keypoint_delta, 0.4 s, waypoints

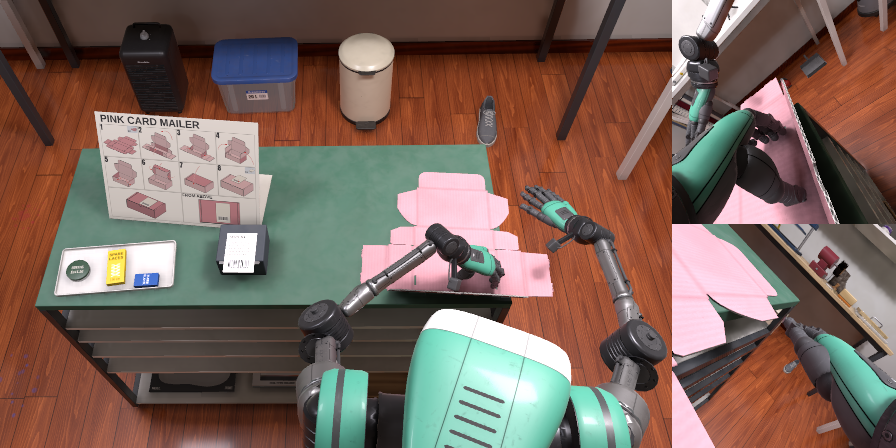R 525 1421 925, -11 96 24, -37 -26 89, 28, tips 55 104 75, 26 141 100, 4 153 102, -17 145 97, -40 121 88. L 318 1380 728, 0 100 2, -100 0 -2, 76, tips 15 -2 125, 21 -93 126, 4 -92 125, -12 -96 122, -27 -94 108. Base. Camera 2237, -2 83 55, 100 2 0

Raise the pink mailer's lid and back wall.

R469544508501501498500497506t500500499i501503496m500500500r500500500l499502497 L503516501484495497493505498t500500500i500500499m500498501l499498499 B500500500
